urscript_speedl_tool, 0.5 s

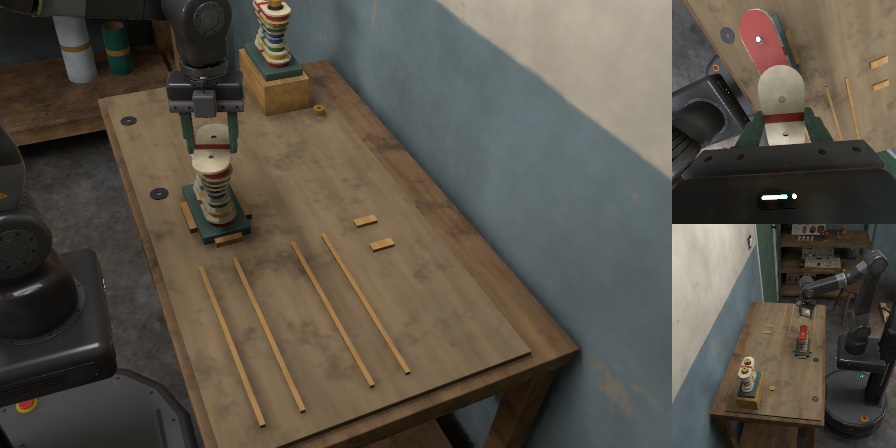R -176 601 855, 0 100 -1, 100 0 7, 56. Camera 823, 3 67 74, 100 -4 0

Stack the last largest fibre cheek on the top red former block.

speedl(in_tool([0.131, -0.029, 0.009, 0.00, 0.00, -0.59]), a=5)
rq_move(154)
